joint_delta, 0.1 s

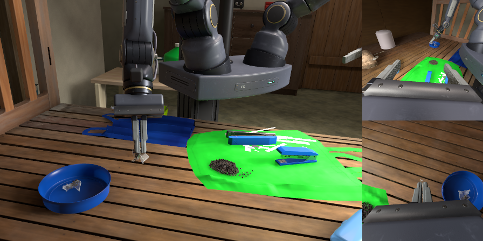R joints 55 29 -10 124 131 23 7, 306 -517 123, 50 -22 -84, -37 -93 2, 3. L joints 18 42 2 99 52 75 35, 454 101 299, -7 -97 -24, -99 9 -7, 110. Torso joints 285. Camera 830 -762 427, -77 52 -38, 55 84 3

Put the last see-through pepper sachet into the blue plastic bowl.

R541530490447510506550501
